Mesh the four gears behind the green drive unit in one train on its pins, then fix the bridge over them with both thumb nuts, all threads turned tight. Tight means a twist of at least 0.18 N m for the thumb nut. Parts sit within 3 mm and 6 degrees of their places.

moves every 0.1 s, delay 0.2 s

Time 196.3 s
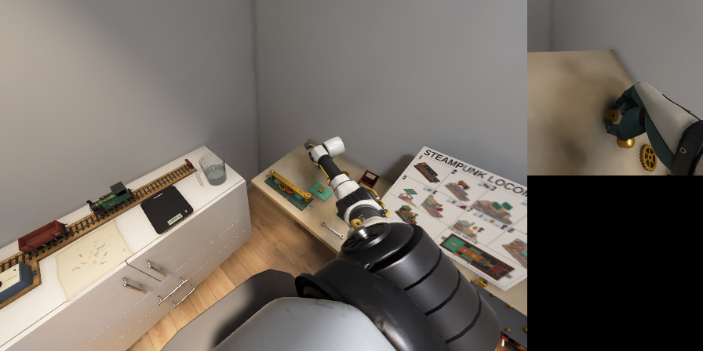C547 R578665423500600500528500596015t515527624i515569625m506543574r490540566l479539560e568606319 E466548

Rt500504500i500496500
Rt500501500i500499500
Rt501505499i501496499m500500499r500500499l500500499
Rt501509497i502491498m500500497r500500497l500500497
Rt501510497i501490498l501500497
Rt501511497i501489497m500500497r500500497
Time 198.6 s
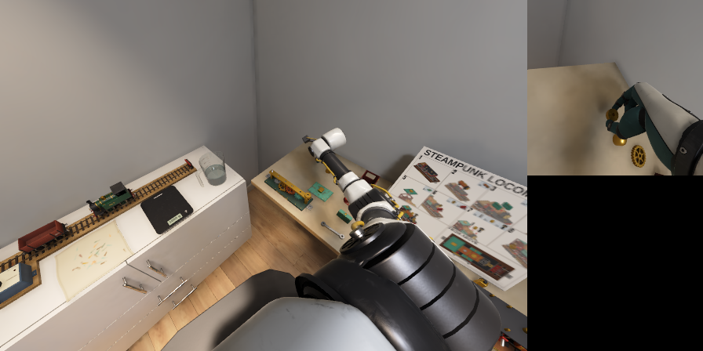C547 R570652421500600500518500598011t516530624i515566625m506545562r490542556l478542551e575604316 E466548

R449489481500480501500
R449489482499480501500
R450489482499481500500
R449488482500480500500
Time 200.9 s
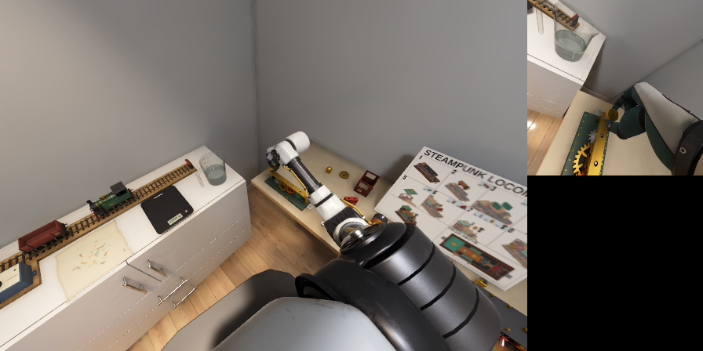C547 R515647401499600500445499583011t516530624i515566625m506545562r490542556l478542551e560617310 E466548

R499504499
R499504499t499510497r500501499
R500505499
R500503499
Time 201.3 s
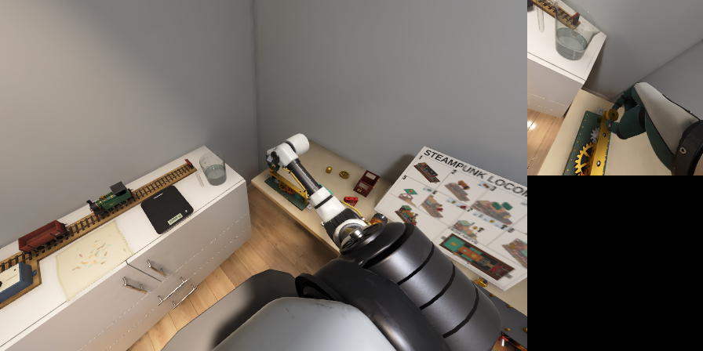C547 R514649401499600500445499583011t515530624i515566625m506545562r490542556l478542551e560618309 E466548

R499501499
hold
hold
hold
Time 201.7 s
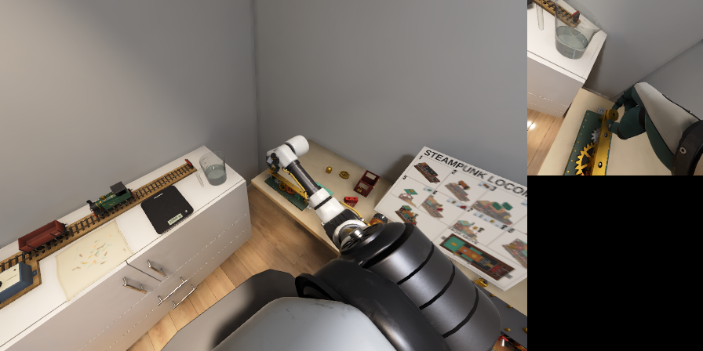C547 R514651401499600500445499583010t514531624i515566625m506545562r490543556l478542551e560618309 E466548

hold
hold
Rt502510498
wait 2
Rt500506498i501494498m500500501r500500501l500500501
Rt499496500i500504500m500500502r500499502l500499502
Rt498495500i502504500m500500503
Rt493497500i507503500r500499502l501499502
R500499499t487502500i512498500m500500502r500500502
Rt485507500i513494500m500499502l501500502
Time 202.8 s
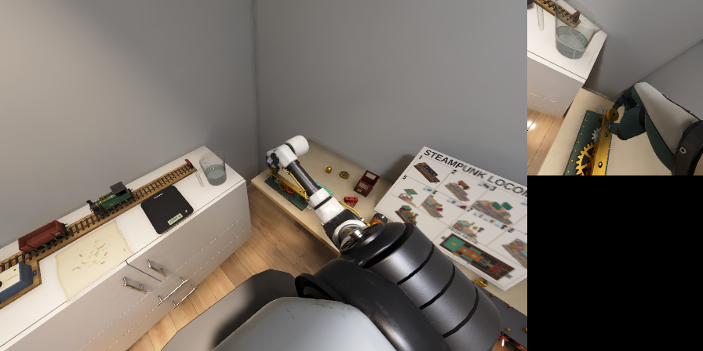C547 R514651401499600500445499583016t513527624i516570625m506545565r490542557l478541552e560618309 E466548

Rt490509500i509492500r500500502
Rt499510499i502491499m500500502
R499498499t507512499i496489498
Rt510512498i493488497l500500501
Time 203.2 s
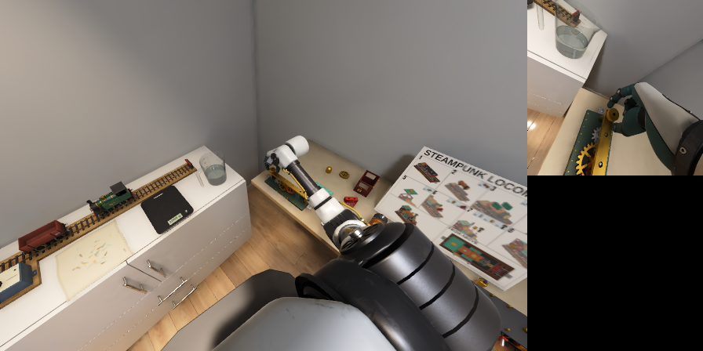C547 R515651401499600500445499583006t498533624i531564625m506544567r490542560l479540554e560618309 E466548

Rt510506500i494491498
Rt511506499i495492497r500500501
Ri495492497m500500501
Rt512507497i495492496
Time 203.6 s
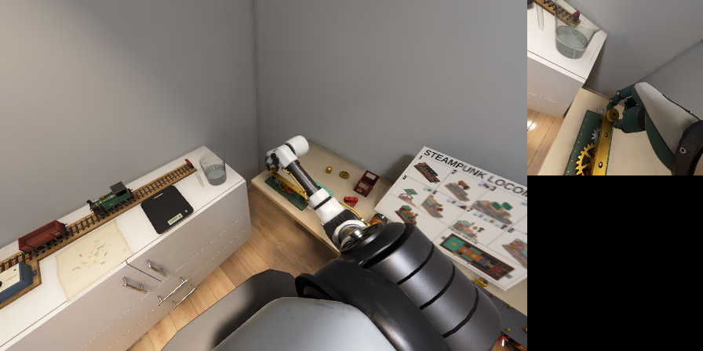C547 R514651401499600500445499583001t502537624i527561625m506545568r490542561l479540555e560618309 E466548

Rt512508497i493491496
Rt513509496
Rt512511496i494490496
Rt511512496i496489496
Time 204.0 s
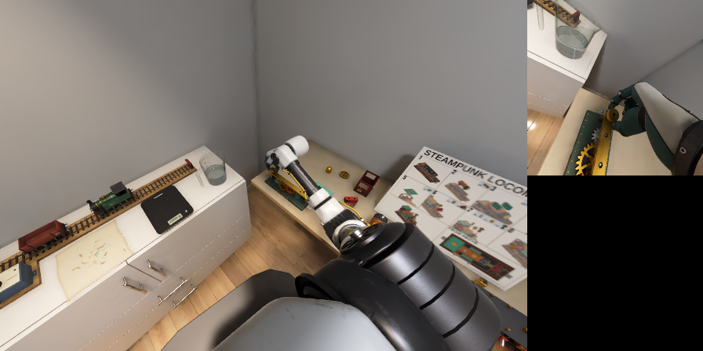C547 R514651401499600500445499583007t506533624i522564625m506545569r490542561l479540555e560618309 E466548

Rt509513496
Rt504499500i498501500
Rt502496500i498504500
Rt501495500i499505500
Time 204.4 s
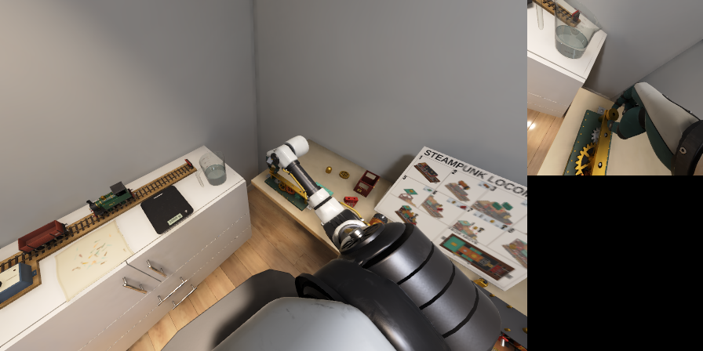C547 R514651401499600500445499583010t515531624i516566625m506545569r490542561l479540555e559618308 E466548

Rt496497500i503503500
Rt489501500i510499500
Rt484506500i515494500
Rt486508500i514492500
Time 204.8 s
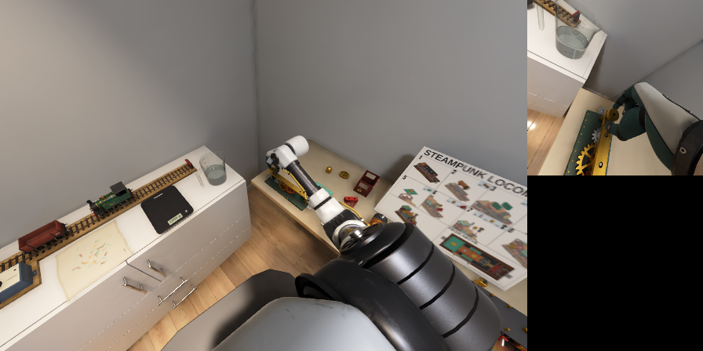C547 R514651401499600500445499583017t513526624i517571625m506545569r490542561l479540555e560618309 E466548

Rt494509499i506492499
Rt504511499i498490498
Rt510513499i493488497
Rt511508500
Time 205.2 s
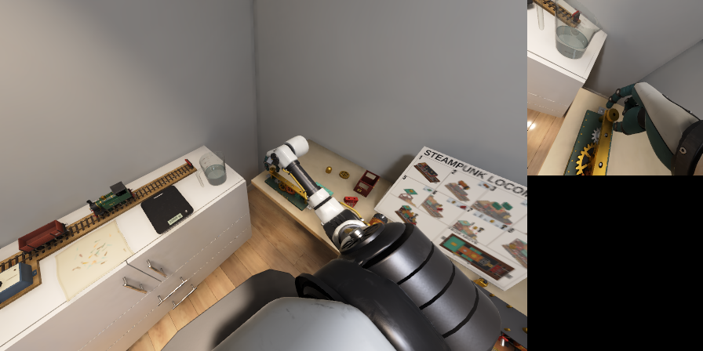C547 R514651401499600500445499583004t498535624i531562625m506545569r490542561l479540555e560618309 E466548

Ri495492498
Rt511507498i495492497
Rt511507498i494492497
Rt512507497i493492496
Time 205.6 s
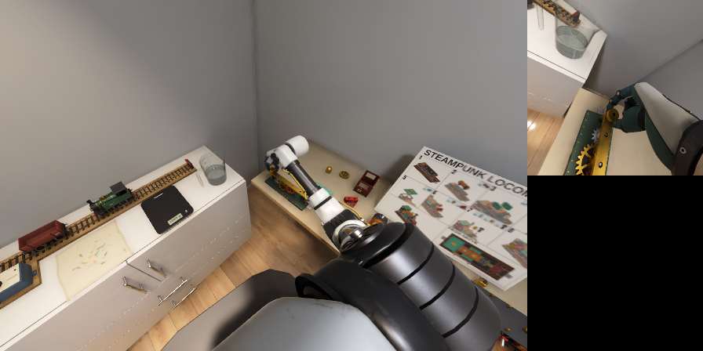C547 R514651401499600500445499583002t502537625i528561625m506545569r490542561l479540555e560618309 E466548

Rt512509497i493491496
Rt513510496i494490496
Ri495489496
Rt510513496i497488497
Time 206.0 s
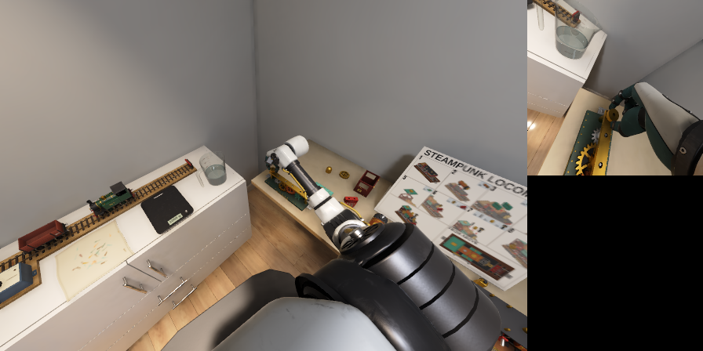C547 R514651401499600500445499583008t508532624i521565625m506545569r490542561l479540555e560618309 E466548

Rt504500500i497501500
Rt502497499i499503500
Rt501495500i499505500
Rt498496500i501503500
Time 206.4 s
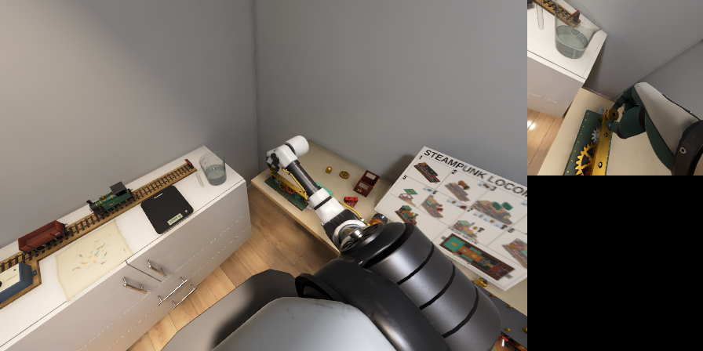C547 R514651401499600500445499583011t515530624i515567625m506545569r490542561l479540555e559618309 E466548

Rt491499500i507501500
Rt485504500i513496500
Rt484508500i515493500
Rt491509500i510492500
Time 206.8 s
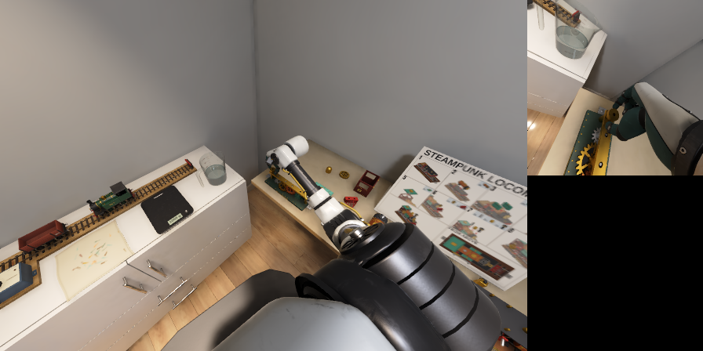C547 R514651401499600500445499583017t513526624i517570625m506545569r490542561l479540555e560618309 E466548

Rt500510499i501491498
Rt508512499i494488497
Rt510512498i493488496
Rt511507500i495491498
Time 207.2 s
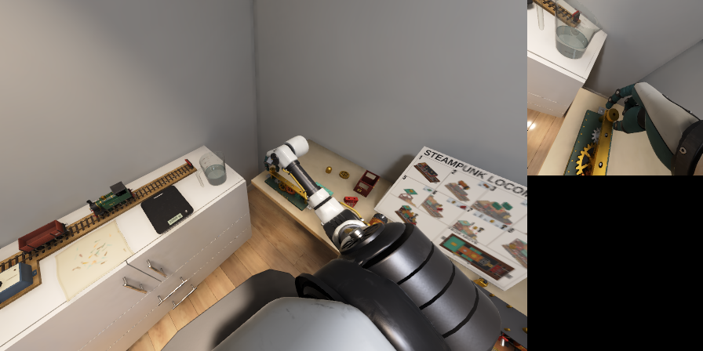C547 R514651401499600500445499583001t500537624i530561624m506545569r490542561l479540555e560618309 E466548

Rt511506499i495492497
Rt512506499i495492497
Rt512507497i494492496
Rt512509497i493491496
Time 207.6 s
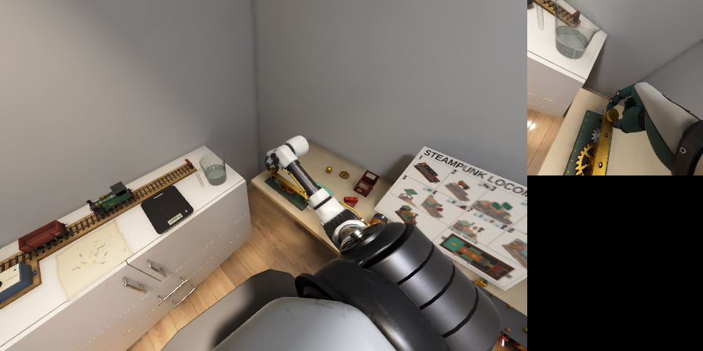C547 R514651401499600500445499583003t503536624i527561625m506545569r490542561l479540555e560618309 E466548

Rt512510496i493491496
Rt511511496i494489496
Rt510512496
Rt508513496i498488497
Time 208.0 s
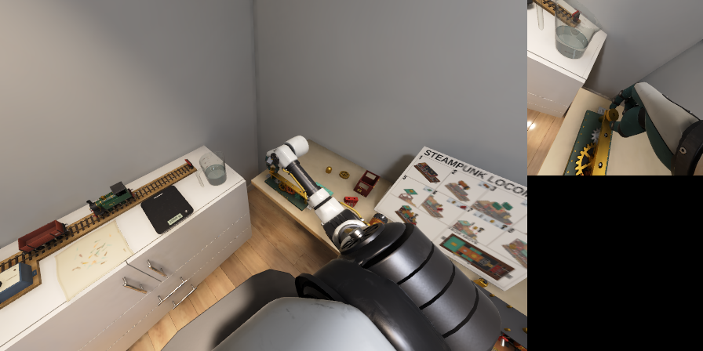C547 R514651401499600500445499583009t510532624i519565625m506545569r490542561l479540555e560618309 E466548

Rt503498499i498502500
R499498498t502495499i499505500
Rt500495500
Rt494497500i505503500
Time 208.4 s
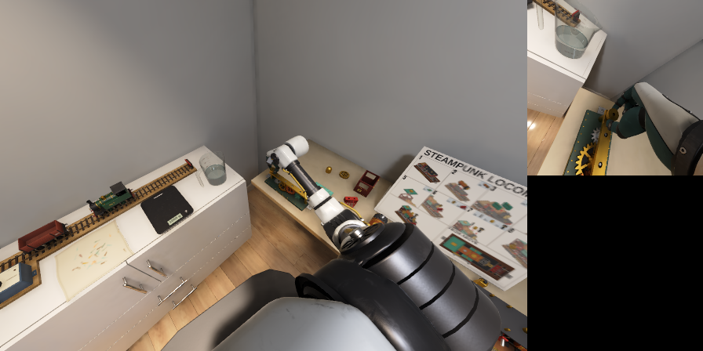C547 R514651401499600500445499583012t515530624i515567625m506545569r490542561l479540555e559618308 E466548

Rt487502500i511498500
Rt484507500i515494500
Rt488509500i512492500
Rt496510500i504491499
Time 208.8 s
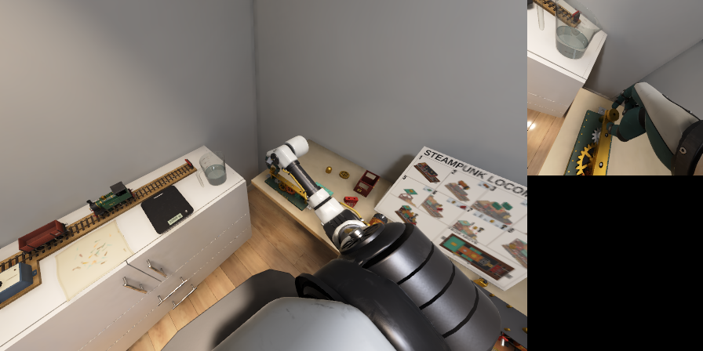C547 R514651401499600500445499583015t507527624i523569625m506545569r490542561l479540555e560618309 E466548

Rt505511499i497489498
Rt510512499i493488497
Rt511507500i494491498
Rt511506499i495492497
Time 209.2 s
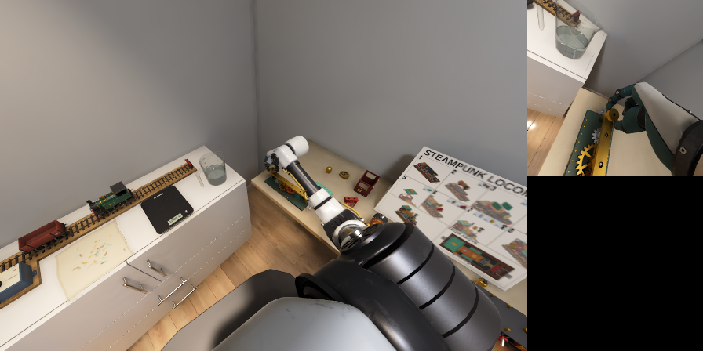C547 R514651401499600500445499583000t500538624i529560624m506545569r490542561l479540555e560618309 E466548

Ri495492497
Rt511508497i494492496
Rt511508497i493492496
Rt512509496i493491496
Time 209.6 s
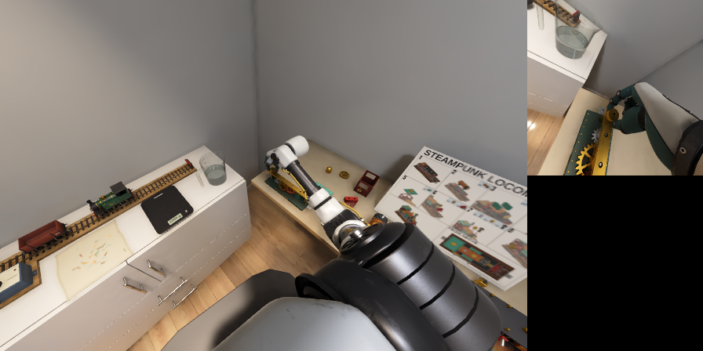C547 R514651401499600500445499583004t504535624i527562625m506545569r490542561l479540555e560618309 E466548

Rt511511496i494490496
Rt511512496i496489497
hold
Rt503499500i498501500
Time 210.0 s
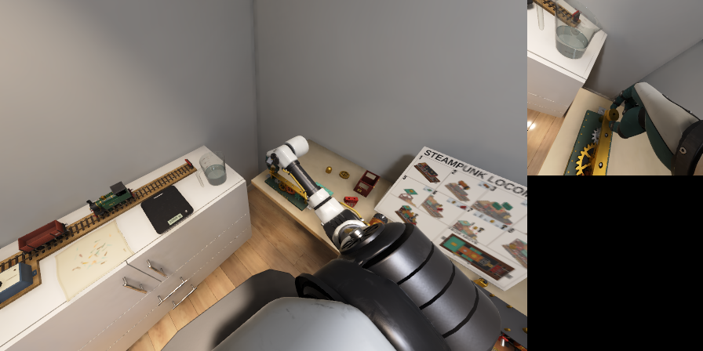C547 R514651401499600500445499583009t511531624i518565625m506545569r490542561l479540555e560618308 E466548

Rt502496500i499504500
Rt501495500i499505500
Rt497497500i502503500
Rt490500500i509500500
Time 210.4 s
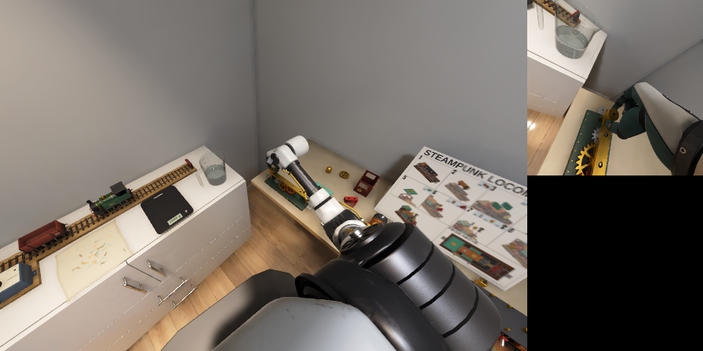C547 R514651401499600500445499583013t516529624i515569625m506545569r490542561l479540555e559618308 E466548

Rt485505500i514495500
Rt485508500i514492500
Rt492509499i507492499
Rt501510499i499490498
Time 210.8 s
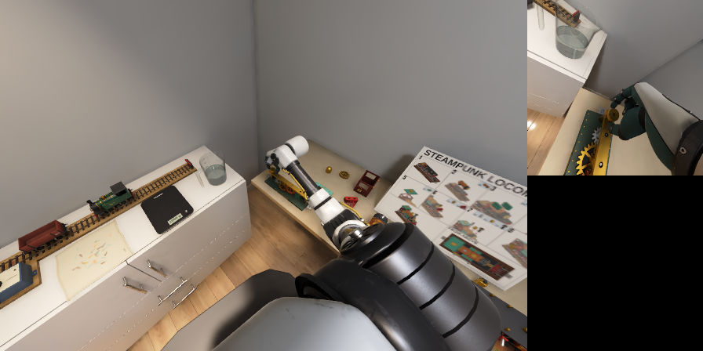C547 R514651401499600500445499583013t504529624i526568625m506545569r490542561l479540555e560618309 E466548

Rt509512498i494488497
Rt510511499i494488497
Rt511506500i495492498
Rt511506499i495493497
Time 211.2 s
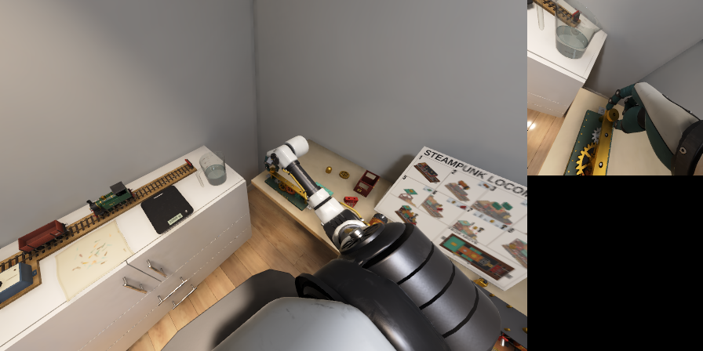C547 R514651401499600500445499583000t501538624i529560624m506545569r490542561l479540555e560618309 E466548

Rt512506498i494493496
Rt511508497i493492496
Rt512509497i493491497
Rt512510497i494490497
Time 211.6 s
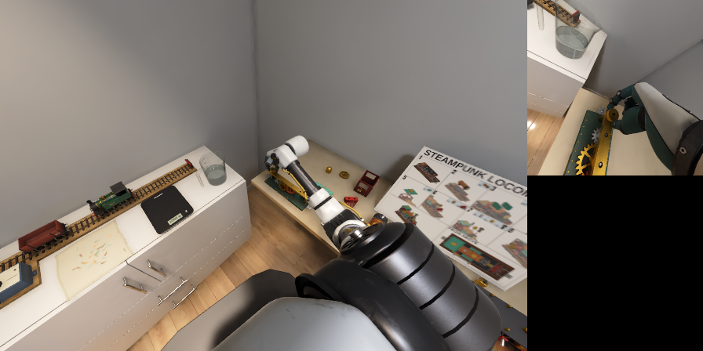C547 R514651401499600500445499583004t504535624i526562625m506545569r490542561l479540555e560618309 E466548

Rt511511496i494489496
Rt510512495
Ri498488497
Rt502498500i499503500
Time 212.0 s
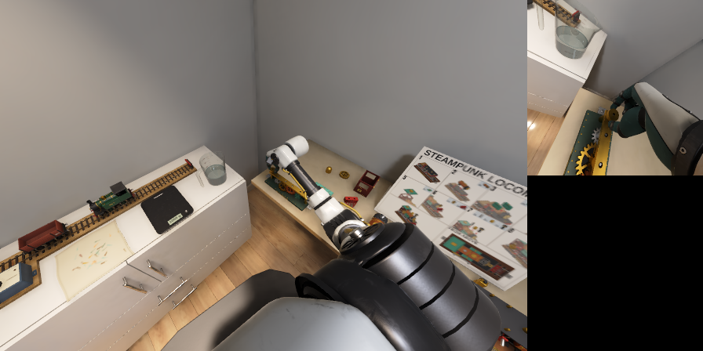C547 R514651401499600500445499583009t512531624i517566625m506545569r490542561l479540555e560618309 E466548

Rt501495500i499505500
Rt499495500i501505500
Rt493498500i506502500
Rt486503500i512497500
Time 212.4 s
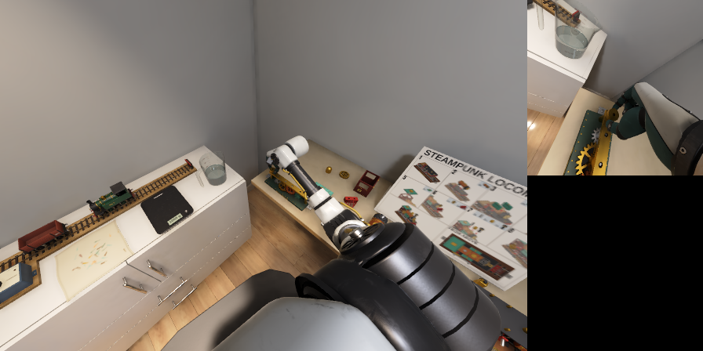C547 R514651401499600500445499583014t516528624i514569625m506545569r490542561l479540555e559618309 E466548

Rt484507500i515493500
Rt489509500i511492500
Rt498510500i503491499
Rt507512499i496489497
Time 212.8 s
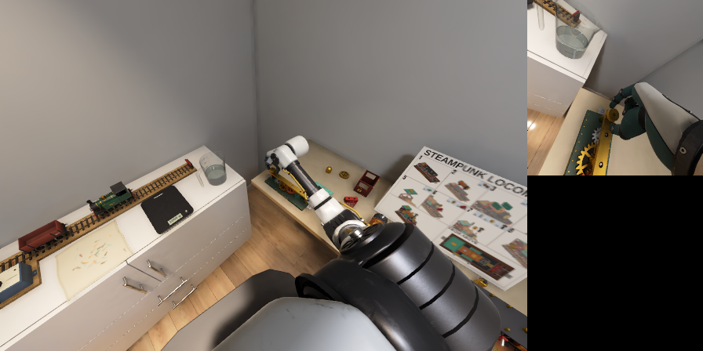C547 R514651401499600500445499583010t501530624i529566625m506545569r490542561l479540555e560618309 E466548

Rt510512498i493488496
Rt510507499i494492497
Rt510506499
Rt511506498i495492497
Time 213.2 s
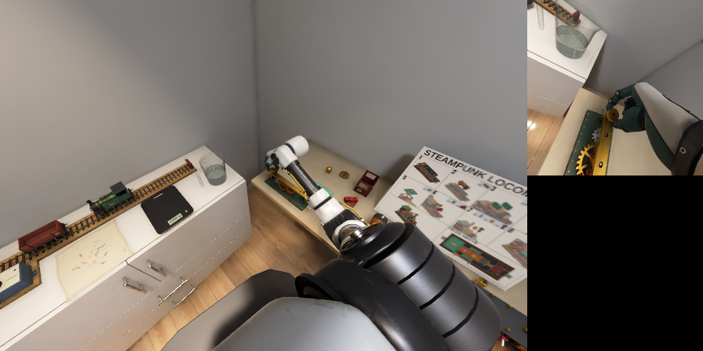C547 R514651401499600500445499583000t501538624i529560624m506545569r490542561l479540555e560618309 E466548

Rt511507498i494492497
Rt512508497i493492497
Rt512509497i493491497
Rt512511496i494490496
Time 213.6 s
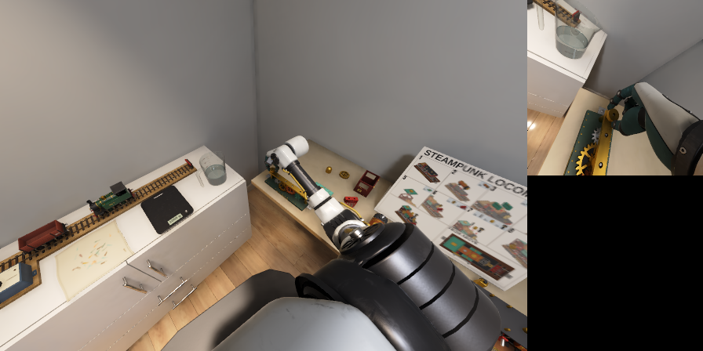C547 R514651401499600500445499583005t505534624i525563625m506545569r490542561l479540555e560618308 E466548

Ri496489496
Rt509513496
Rt503499500i498502500
Rt502496499i499505500
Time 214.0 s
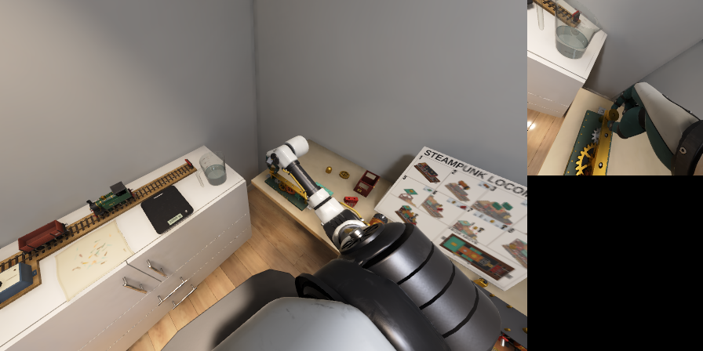C547 R514651401499600500445499583010t514531624i516566625m506545569r490542561l479540555e560618308 E466548

Rt500495500i499505500
Rt495497500i503503500
Rt488501500i510499500
Rt484506500i515494500
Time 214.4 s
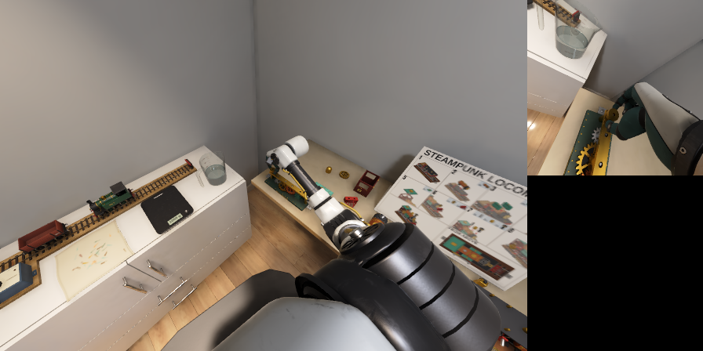C547 R514651401499600500445499583016t516527624i515570625m506545569r490542561l479540555e560618309 E466548

Rt486508500i513492500
Rt495509499i506491499
Rt504511499i498490498
Rt510513498i494488497
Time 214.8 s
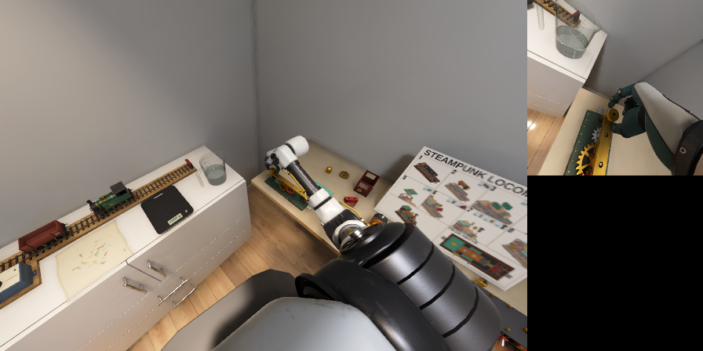C547 R514651401499600500445499583008t498532624i531564625m506545569r490542561l479540555e560618309 E466548

Rt511507500i494491498
hold
Rt511506499i495492497
Rt511507498i494492496
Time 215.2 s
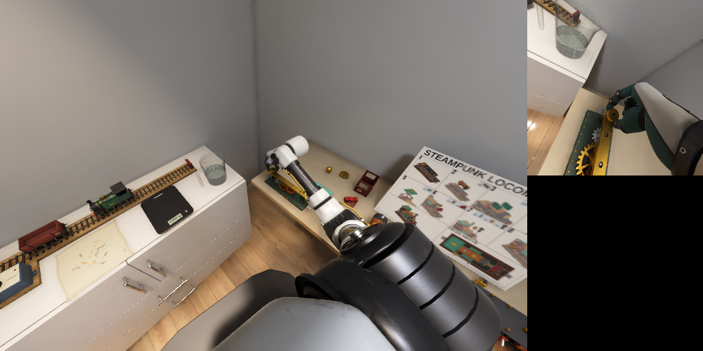C547 R514651401499600500445499583000t502537624i528560625m506545569r490542561l479540555e560618309 E466548

Rt511508497i493492496
Rt512509496i493491496
Rt512510496i494490496
Rt511511496i495489496
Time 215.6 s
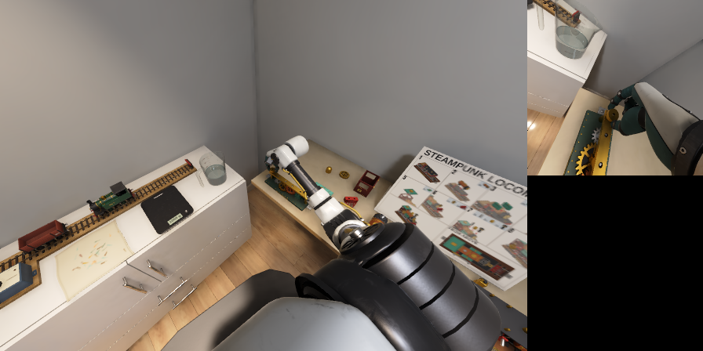C547 R514651401499600500445499583006t506533624i523564625m506545569r490542561l479540555e560618309 E466548

Rt510513496
Rt504500500i497501500
Rt502497500i498503500
Rt502495499i499505500
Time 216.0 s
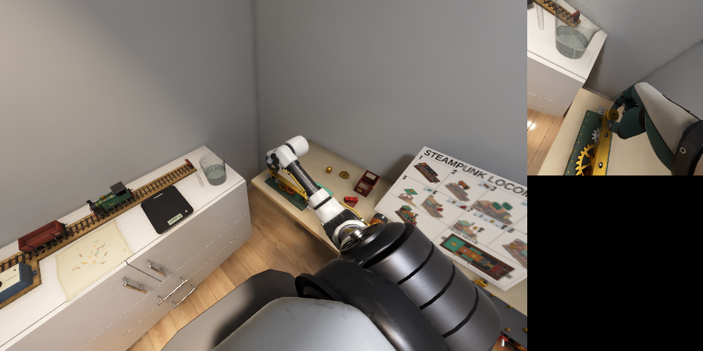C547 R514651401499600500445499583010t514531624i516566625m506545569r490542561l479540555e560618308 E466548

Rt498496500i501503500
Rt492499500i508501500
R500499499t485504500i513496500
Rt484508500i514493500
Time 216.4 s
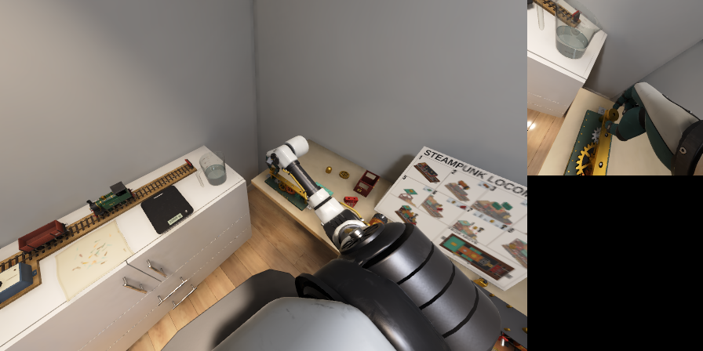C547 R514651401499600500445499583017t515526624i515570625m506545569r490542561l479540555e560618309 E466548

Rt490509500i509492500
Rt500510500i501491499
R499498499t508512498i495488497
Rt510512498i493488496
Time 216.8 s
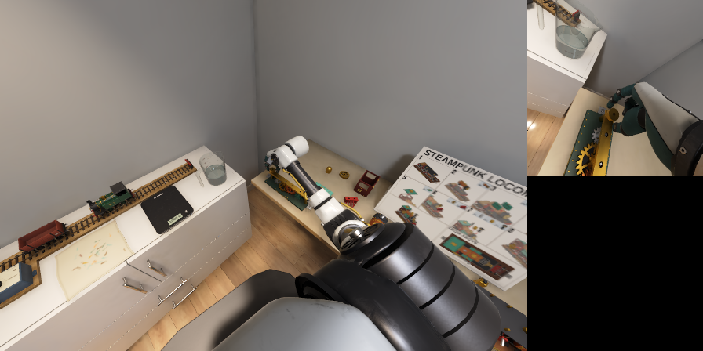C547 R515651401499600500445499583006t498534624i531563625m506545569r490542561l479540555e560618309 E466548

Rt511506499i495492497
Ri495492497
Rt511506499i494492497
Rt511507498
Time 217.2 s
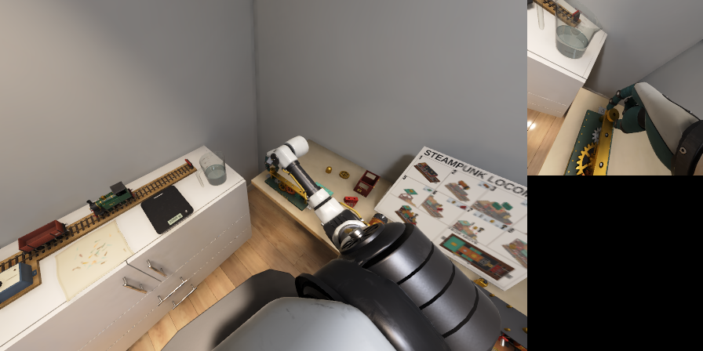C547 R514651401499600500445499583001t502537624i528561625m506545569r490542561l479540555e560618308 E466548

Rt512508497i494491496
Rt512510496i494491496
Rt512511496i494490496
Rt510512496i495489497
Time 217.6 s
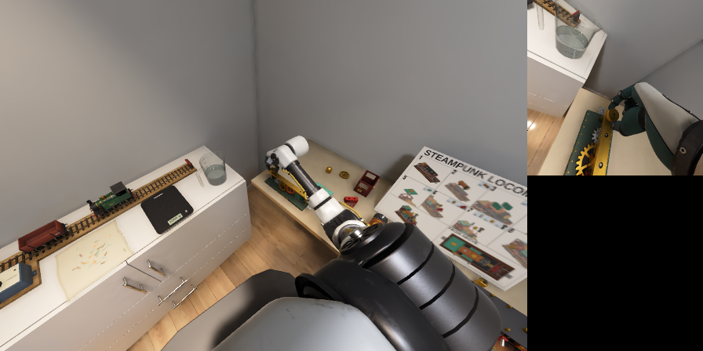C547 R514651401499600500445499583007t507533624i522564625m506545569r490542561l479540555e560618308 E466548

Rt508513496i498488497
Rt503498500i498502500
Rt501495500i499505500
hold
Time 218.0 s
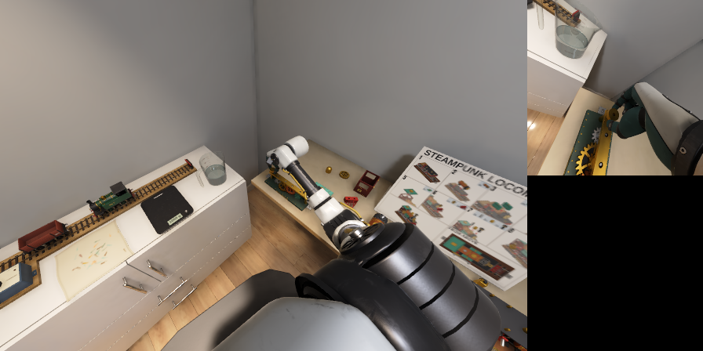C547 R514651401499600500445499583010t515531624i515566625m506545569r490542561l479540555e559618308 E466548

Rt494497500i505502500
Rt488502500i512498500
Rt484506500i515494500
Rt488509499i512492499
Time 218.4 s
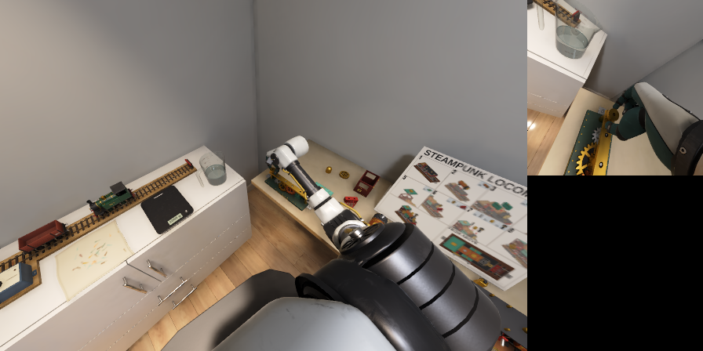C547 R514651401499600500445499583017t512526624i517570625m506545569r490542561l479540555e560618309 E466548

Rt496510499i504491499
Rt505511499i497489498
Rt509512499i493488497
Rt510507500i494492498
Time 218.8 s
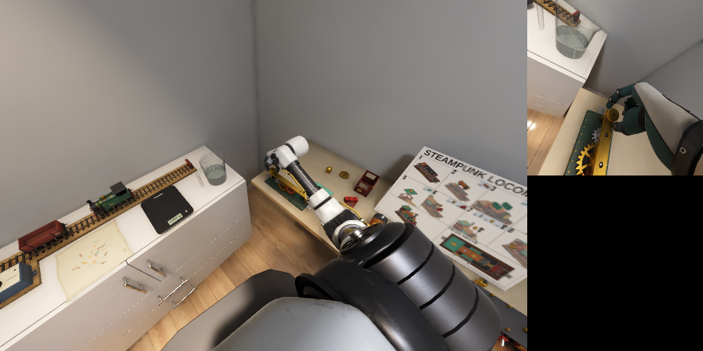C547 R514651401499600500445499583002t499536624i531561625m506545569r490542561l479540555e559618309 E466548

Rt510506499
Rt511507499i495492497
Rt511507497i494492496
Rt512508497i494492496
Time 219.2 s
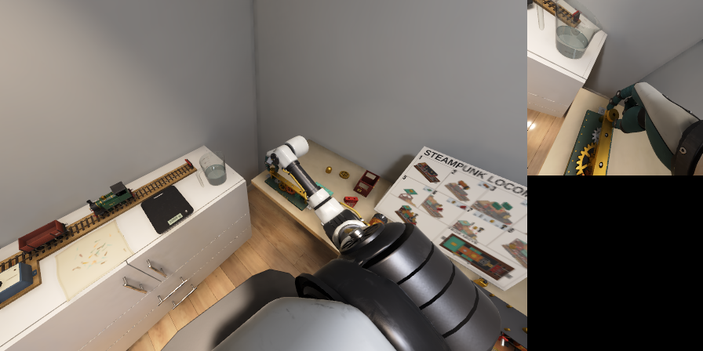C547 R514651401499600500445499583002t503536624i527561625m506545569r490542561l479540555e560618309 E466548

Rt512509496i494491496
Rt511511496i494490496
Rt511512496i495489496
Ri497488497
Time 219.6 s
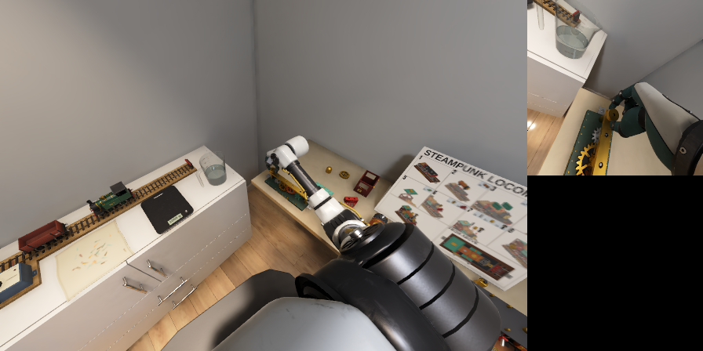C547 R514651401499600500445499583008t509532624i521565625m506545569r490542561l479540555e560618308 E466548

Rt504499500i498501500
Rt502496500i499504500
Rt501495500i499505500
Rt496497500i502503500
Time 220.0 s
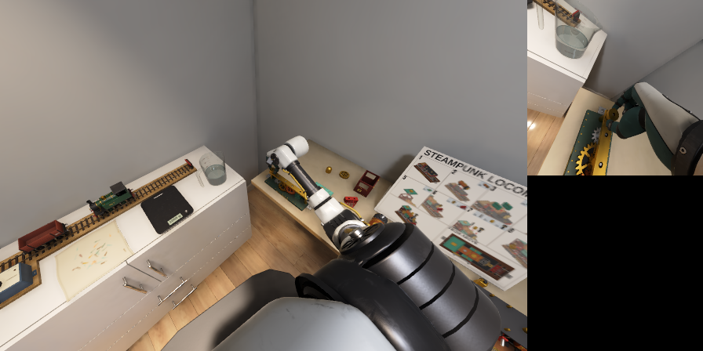C547 R514651401499600500445499583011t515530624i515567625m506545569r490542561l479540555e559618308 E466548

Rt490500500i509500500
Rt484505500i514495500
Rt485508500i514492500
Rt492509499i507492499
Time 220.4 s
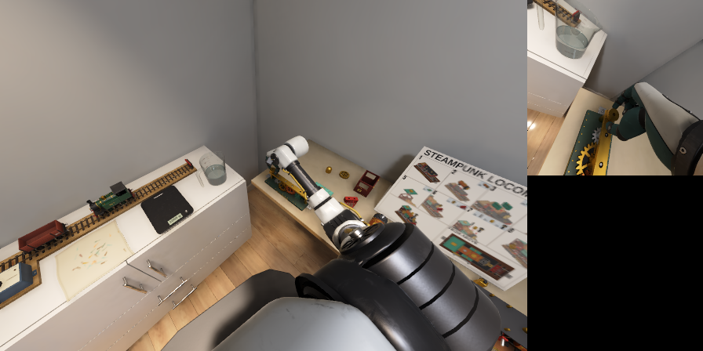C547 R514651401499600500445499583016t509527624i521570625m506545569r490542561l479540555e560618309 E466548

Rt502511499i499490498
Rt509512498i494488497
Rt510511498i494488497
Rt510506500i495492498
